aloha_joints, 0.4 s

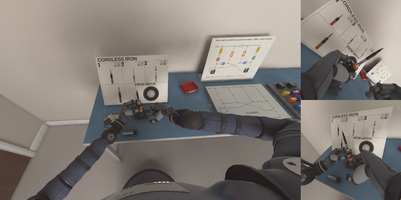R joints 38 55 -73 134 13 -46 106, 403 -44 133, 0 70 -71, 100 -1 -1, 17, tips 15 25 124, 15 69 125, 7 43 74, -10 40 65, -21 39 59. L joints 6 26 -43 100 73 7 40, 498 -6 112, 27 -96 0, -96 -27 0, 17, tips 15 -31 124, 21 -62 125, 4 -63 125, -12 -64 121, -28 -59 109. Torso joints 757. Base. Head -8 53. Camera 124 -13 641, 60 -8 -80, -14 -99 0
[0.097, 0.459, -0.749, 1.742, 1.278, 0.118, 0.699, 0.18, 0.015, -0.031, 0.124, 0.021, -0.062, 0.125, 0.004, -0.063, 0.125, -0.012, -0.064, 0.121, -0.028, -0.059, 0.109, 0.655, 0.953, -1.278, 2.333, 0.230, -0.803, 1.857, 0.17, 0.015, 0.025, 0.124, 0.015, 0.069, 0.125, 0.007, 0.043, 0.074, -0.010, 0.040, 0.065, -0.021, 0.039, 0.059, 0.757, 0.000, 0.000, 0.000, -0.142, 0.920]

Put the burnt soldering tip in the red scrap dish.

[0.100, 0.480, -0.761, 1.746, 1.280, 0.134, 0.720, 0.02, 0.018, -0.061, 0.111, 0.020, -0.044, 0.117, 0.004, -0.053, 0.120, -0.012, -0.061, 0.120, -0.029, -0.058, 0.109, 0.633, 1.119, -1.248, 2.272, 0.321, -0.413, 1.848, 0.19, 0.015, 0.023, 0.124, 0.015, 0.071, 0.125, 0.007, 0.043, 0.074, -0.010, 0.040, 0.066, -0.021, 0.039, 0.059, 0.757, 0.000, 0.000, 0.000, -0.141, 0.918]
